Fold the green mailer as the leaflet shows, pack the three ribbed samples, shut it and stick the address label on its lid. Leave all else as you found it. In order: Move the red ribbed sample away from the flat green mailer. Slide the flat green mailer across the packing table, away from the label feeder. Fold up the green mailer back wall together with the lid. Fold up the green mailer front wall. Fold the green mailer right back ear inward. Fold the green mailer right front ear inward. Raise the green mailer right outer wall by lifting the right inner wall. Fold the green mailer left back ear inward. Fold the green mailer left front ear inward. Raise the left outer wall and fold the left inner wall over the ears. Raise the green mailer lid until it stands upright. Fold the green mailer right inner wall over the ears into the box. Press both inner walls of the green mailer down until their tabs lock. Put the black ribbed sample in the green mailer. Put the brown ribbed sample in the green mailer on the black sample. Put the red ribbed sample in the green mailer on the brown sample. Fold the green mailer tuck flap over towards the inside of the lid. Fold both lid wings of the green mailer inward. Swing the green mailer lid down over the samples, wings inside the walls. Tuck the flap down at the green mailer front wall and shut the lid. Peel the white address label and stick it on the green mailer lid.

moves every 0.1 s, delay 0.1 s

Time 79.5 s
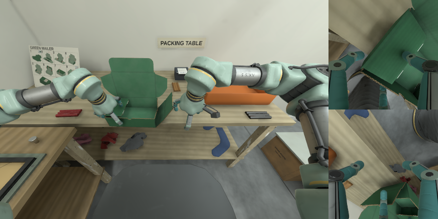C542 R525587336500595531407511466097t500443647i549528646m452529647e594536313 L437597347500593537535466587096t500556647i548472647m451471646e376550292 E500542

R475486499m500499500 L521498498
R462482500 L528498497499501500500
R459486500 L522498498
R464494500
R468499499 Li497501500
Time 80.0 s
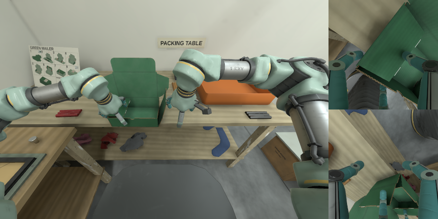C542 R514583336500595530407512465096t500443647i549528646m451528647e582532317 L444597347500593536535466587098t500556647i551471646m451471646e381549296 E500542

R470502500
R470505500 L501499499i497502500
R472508503501500500500m500500499 Li497502500
R474512506502500500500m500501499 Li496502500
R477515509503500500500 L501499499i496502500
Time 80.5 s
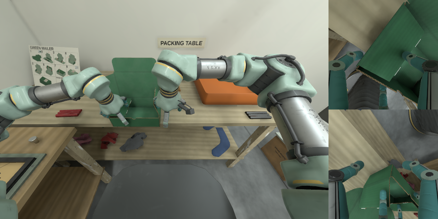C542 R501585337501595531407512466095t500443647i549528646m453526646e570533321 L444597347500593536535466587098t500556647i550471646m451471646e381549297 E500542

R481518513503499500500
R485519517m496505501 L501499499500500500500i496503500
R489520519m495506501
R493518517501500500500m495506501 Li495503500
R497512511m496504500
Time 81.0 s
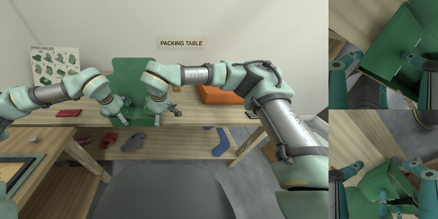C542 R494592343500594534407513465096t500443647i549528646m452528646e563538323 L444597347500593536535466587098t500557647i550471646m451471646e381549297 E500542

Li495503501
hold
hold
R499502506497500499500m500500501 L503501498497491498500
R498504513493499498500m501499500 L505503497494481497500
